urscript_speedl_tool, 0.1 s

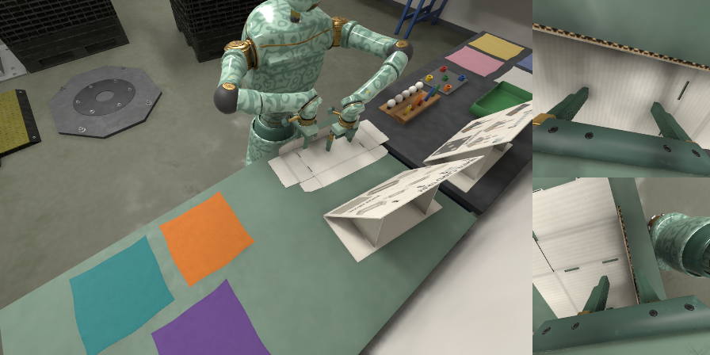R 155 761 707, 0 100 0, -48 0 88, 44. L 330 803 738, 1 100 -1, 88 0 47, 110. Base. Camera 818, 0 82 57, 100 0 0

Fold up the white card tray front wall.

speedl(in_tool([0.001, -0.066, 0.009, 0.00, 0.00, 0.00]), a=5) # right
rq_move(154) # right
speedl(in_tool([0.000, 0.000, 0.000, 0.00, 0.00, 0.00]), a=5) # left
rq_move(0) # left
set_base([0.000, 0.000, 0.00])
